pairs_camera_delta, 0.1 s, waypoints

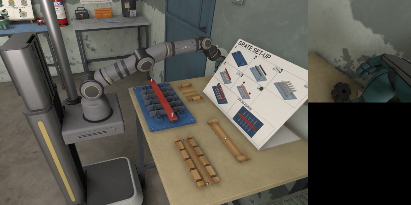R 376 -164 1086, 17 80 57, 98 -19 -2, 57, tips 12 5 104, 20 75 105, 6 74 105. Base. Camera 1408, -1 -82 -57

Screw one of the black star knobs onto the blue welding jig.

position x=+4 y=+8 z=+5 rotation rx=-0.1 ry=+0.3 rz=-0.4 grip=-1 thumb thumb_x=+0 thumb_y=+1 thumb_z=+0 index index_x=+0 index_y=+0 index_z=+0 middle middle_x=+0 middle_y=+0 middle_z=+0 | base forward=+0 left=+1 turn_left=+0.0
